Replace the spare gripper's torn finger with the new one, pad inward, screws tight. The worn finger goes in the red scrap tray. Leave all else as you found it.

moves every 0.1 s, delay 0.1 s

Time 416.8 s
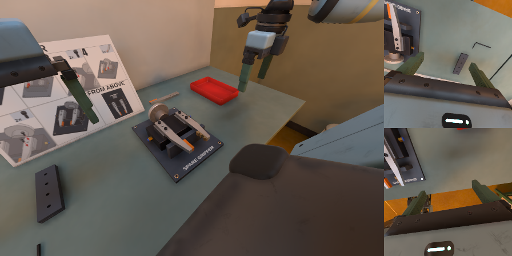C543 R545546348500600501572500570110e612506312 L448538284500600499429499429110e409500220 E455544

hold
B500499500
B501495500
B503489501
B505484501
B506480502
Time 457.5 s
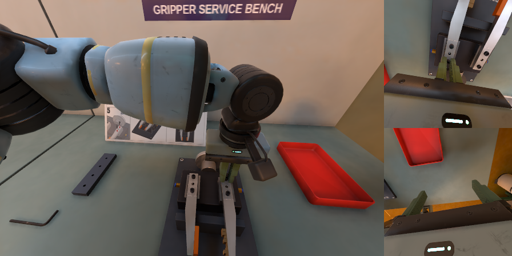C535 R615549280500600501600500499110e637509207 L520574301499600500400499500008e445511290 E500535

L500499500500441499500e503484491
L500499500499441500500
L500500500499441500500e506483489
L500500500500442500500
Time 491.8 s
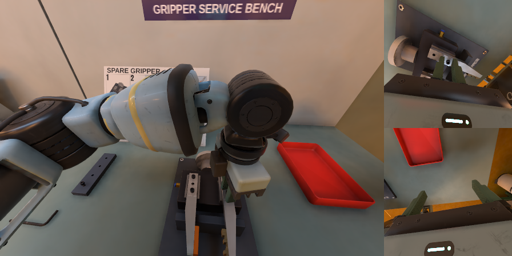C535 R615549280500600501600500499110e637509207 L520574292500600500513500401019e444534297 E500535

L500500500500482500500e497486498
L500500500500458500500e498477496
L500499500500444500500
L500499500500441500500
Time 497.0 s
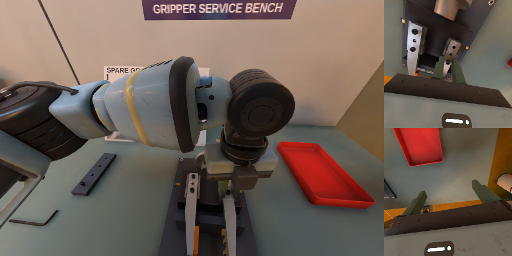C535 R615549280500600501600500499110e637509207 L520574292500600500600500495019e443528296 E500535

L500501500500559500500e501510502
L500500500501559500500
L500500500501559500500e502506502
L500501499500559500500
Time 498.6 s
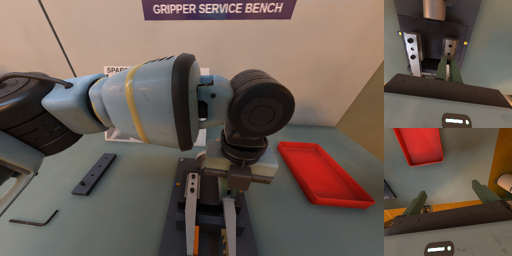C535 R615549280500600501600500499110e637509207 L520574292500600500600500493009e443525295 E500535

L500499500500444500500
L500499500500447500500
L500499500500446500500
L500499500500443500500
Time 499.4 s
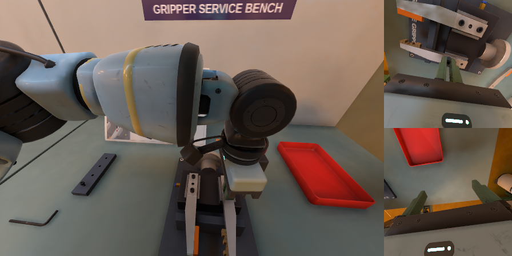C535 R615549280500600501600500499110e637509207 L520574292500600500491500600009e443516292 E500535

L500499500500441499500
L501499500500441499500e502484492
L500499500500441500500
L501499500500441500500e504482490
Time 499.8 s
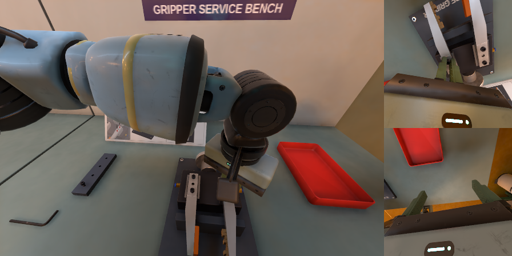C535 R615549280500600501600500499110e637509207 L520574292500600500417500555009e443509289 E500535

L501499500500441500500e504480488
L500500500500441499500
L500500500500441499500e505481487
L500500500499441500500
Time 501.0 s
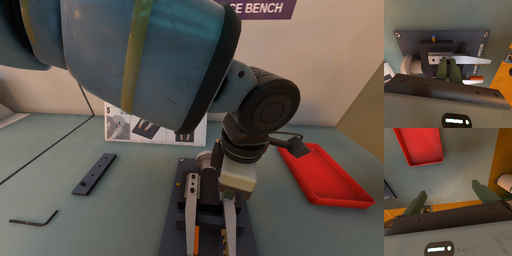C535 R615549280500600501600500499110e637509207 L520573292500600500468500405009e448492277 E500535

hold
L500489500500501500500e495502503
L499474500e488504506
L486471503500509500500e474511512
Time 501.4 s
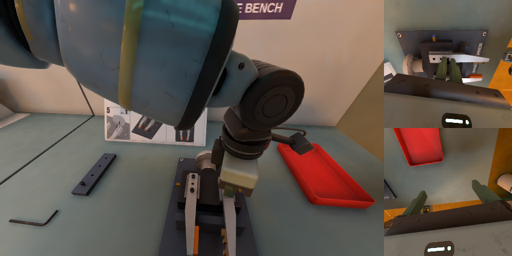C535 R615549280500600501600500499110e636509207 L520569292500600500467500406009e447493278 E500535

L468477507500521500500e458522519
L455487511500528500500e450529520
L450495513500530500500
L450499512500532501500
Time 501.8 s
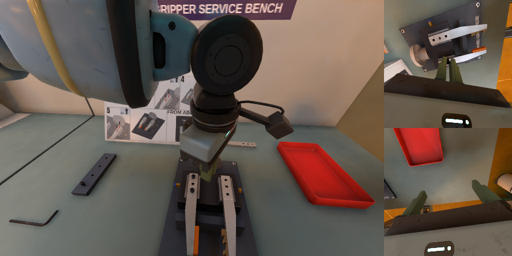C535 R615549280500600501600500499110e637509207 L505561296501600500439501421009e431501284 E500535

L451500511500533501500
L451500512500533501500
L450500513500532501500
L450500512500532501500e457515488
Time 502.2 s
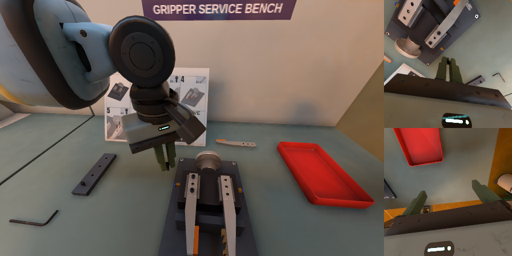C535 R615549280500600501600500499110e637509207 L483561301500600500409500459009e410510285 E500535

L450500512500532501500e460515486
L450500512500532501500e462513483
L451500512500532500500e465511481
L451500512500533500500e468511480
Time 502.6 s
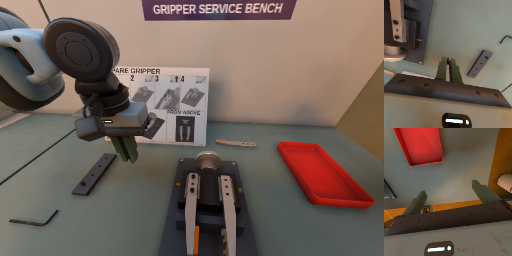C535 R615549280500600501600500499110e637509207 L461561306500600500400500506009e393516279 E500535

L450500512500533501500
L450500512501532501500
L451500512501532501500
L453507512500535501500
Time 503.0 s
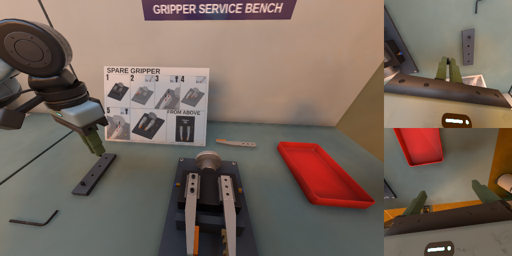C535 R615549280500600501600500499110e637509207 L440561312500600500415500552009e379523270 E500535

L456517511500539501500e481516483
L469529508500539500500
L484540504501537500500
L495540502501530501500
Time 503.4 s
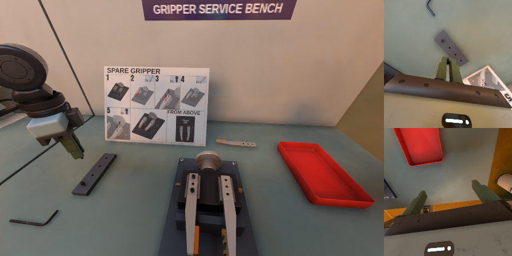C535 R615549280500600501600500499110e637509207 L424570316501600499456501590009e371530263 E500535

L499533501500522501500
L501520500500513500500
L500508500
L500501500500501500500
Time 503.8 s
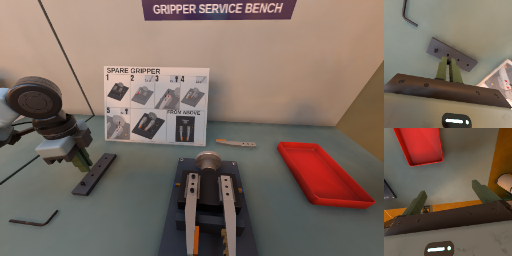C535 R615549280500600501600500499110e637509207 L423582316500600500483500599009e369537262 E500535

hold
hold
L500504500
L501510500
L501514500
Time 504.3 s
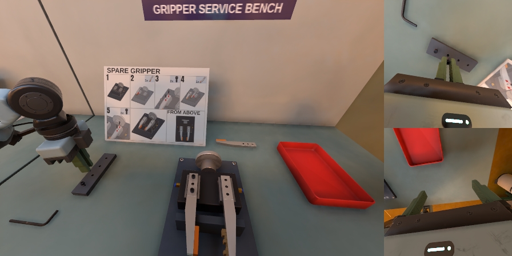C535 R615549280500600501600500499110e637509207 L423583316500600500483500599009e369537262 E500535

L500513500e499502498
L500509500e498501498
Le499501499
hold
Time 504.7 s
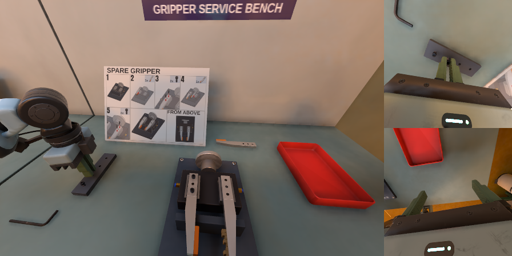C535 R615549280500600501600500499110e637509207 L423588316500600500483500599009e368539262 E500535

hold
L500503500
L500505500
L500504500
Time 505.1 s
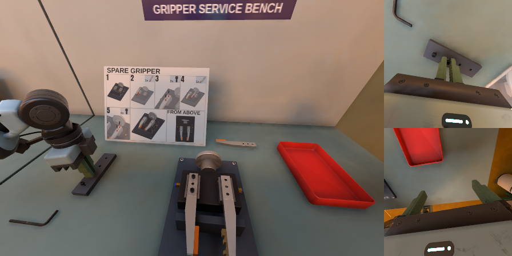C535 R615549280500600501600500499110e637509207 L423589316500600500483500599009e368539262 E500535

hold
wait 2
R500501500500501501500
R500503500500502502500
R499505501501502503500
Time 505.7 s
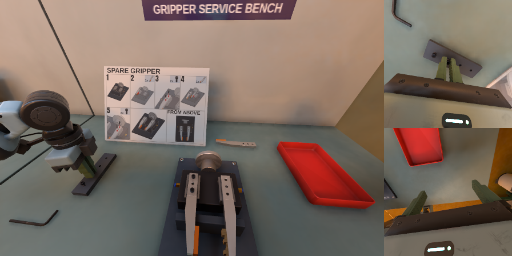C535 R615549280499600501600501498110e637509207 L423589316500600500483500599009e368539262 E500535

R499506501501503504500e507514499
R498507501501505506500e508518501
R497510502501505508500e509521500
R495512503501505508500e509524501
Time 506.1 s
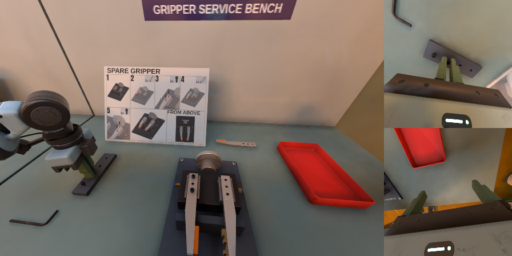C535 R614552281492600503599509492110e639514207 L423589316500600500483500599009e368539262 E500535

R492513504501506509500e509526503
R489513506501506510500e509529506
R485513508500505511500e508530511
R481514510499504511500e507531514
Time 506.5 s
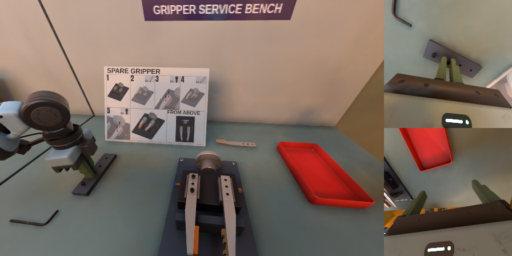C535 R610558283477597506596523484110e643526208 L423589316500600500483500599009e368539262 E500535

R477513512499504512500e506534518
R473511513499503512500e504532523
R468508514498501511500
R463506515497500509500e499529534
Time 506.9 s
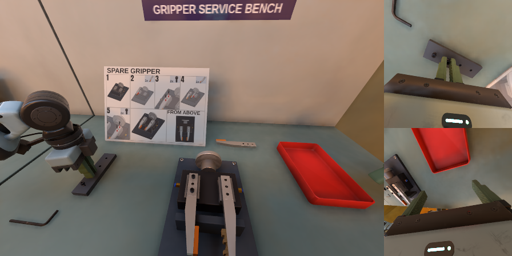C535 R600563288461592506589540478110e646540216 L423589316500600500483500599009e368539262 E500535

R459504515497499508500e496525537
R455500514497497507500e492518541
R452497512496496506500e489513543
R450494510496496504500e486507544
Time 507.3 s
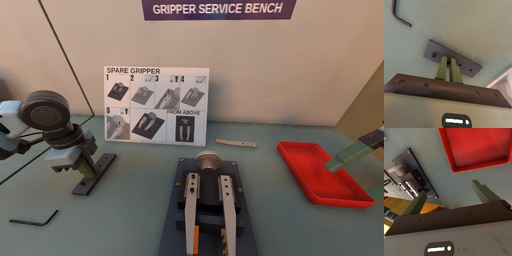C535 R581564294450587500585549479110e644550232 L423589316499600500483500599009e368539262 E500535

R450492507497495501500e482502546
R450491504497495498500e479495546
R451490501497495496500e477489544
R453490497498495495500e475482540
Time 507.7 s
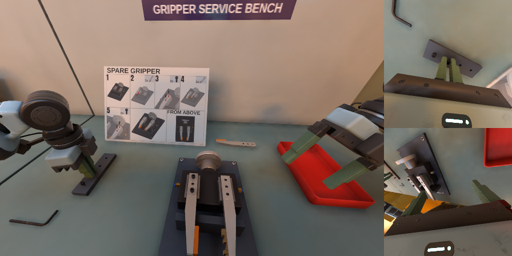C535 R559561297450586491586548482110e636552253 L423589316500600500483500599009e368539262 E500535

R455490494499495493500e473478537
R459491493501496491500e472474533
R463494491501497490500e471471529
R467495490502498490500e472471523
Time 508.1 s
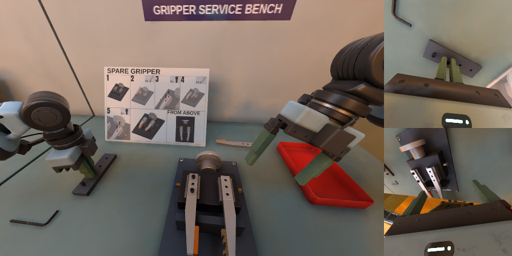C535 R540557295462592487592537488110e624542270 L423589316500600500483500599009e368539262 E500535

R471496490503499489500e470469520
R475497490503499489500e471470516
R479499491503500489500e473471512
R483500492504501489500e475471508
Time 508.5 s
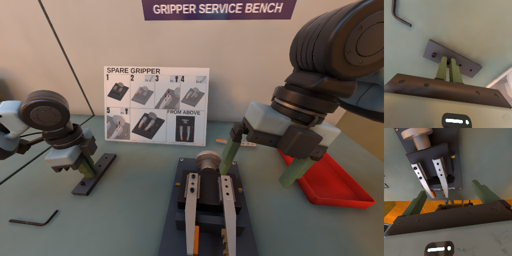C535 R527555290478597490597521490110e611529279 L423589316500600500483500599009e368539262 E500535

R486500493504501490500e477473505
R489501494504501491500e480477503
R491501496504501493500e483480501
R494501497504501494500e486484500
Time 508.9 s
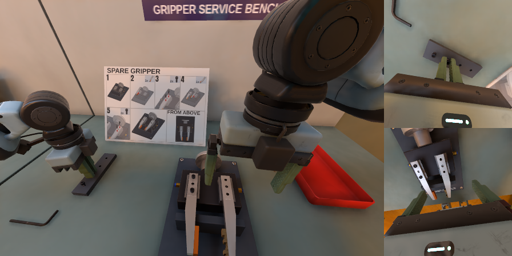C535 R521556287493600496599506490110e601517282 L423589316500600500483500599009e368539262 E500535

R496501498503501495500e489488500
R497500498502501496500e493492500
R498500499
hold
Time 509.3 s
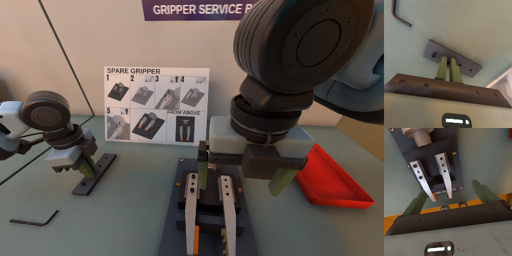C535 R519556286500600500599500488110e596511282 L423589316500600500483500599009e368539262 E500535

hold
R500514500500499500460 L500502500500500500510
R500528500500498500460 L500499500
R500532500500498500460 L500486500
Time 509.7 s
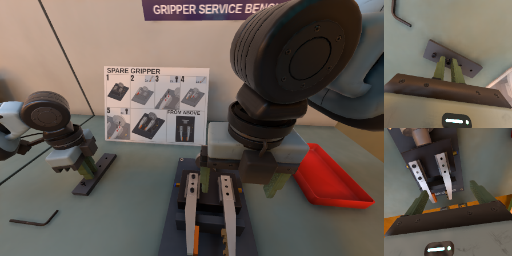C535 R519560286500600500599500489093e595512282 L423590316500600500483500599019e368539262 E500535

R500526500500498501460 L500469500
R500515499500499501465e502505501 L500458500e502483500
L500453499e504480501
L499453494500498500500e503482499
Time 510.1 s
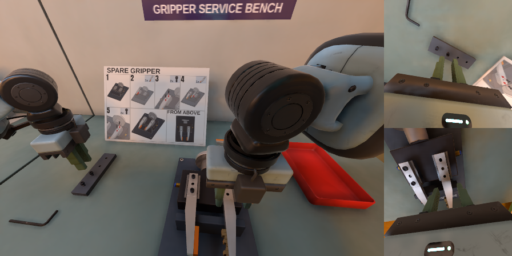C535 R519569286500600500600500491037e596518284 L423575316500600500483500599019e369535262 E500535

R500500500 L499458488500496500500e501484496
L498474481500493500500
L498490478500492500500
L498498485499494500500
